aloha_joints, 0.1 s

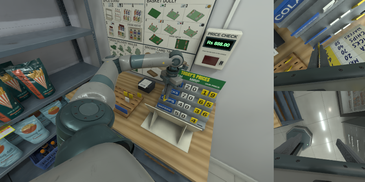R joints -14 130 20 118 -55 74 -145, 457 -391 351, 0 0 -100, 0 -100 0, 128. L joints 69 63 -64 111 -96 100 42, 540 400 152, 0 0 -100, -6 -100 0, 5. Torso joints 764. Base. Head 57 41. Camera 100 72 638, 41 64 -65, 84 -54 0
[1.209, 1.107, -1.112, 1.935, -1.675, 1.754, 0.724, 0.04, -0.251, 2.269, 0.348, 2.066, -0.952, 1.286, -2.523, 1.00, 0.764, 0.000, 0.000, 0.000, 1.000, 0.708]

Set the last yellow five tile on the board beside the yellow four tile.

[1.235, 1.002, -1.126, 1.920, -1.690, 1.775, 0.590, 0.00, -0.251, 2.269, 0.347, 2.066, -0.952, 1.286, -2.523, 1.00, 0.764, 0.000, 0.000, 0.000, 1.000, 0.708]
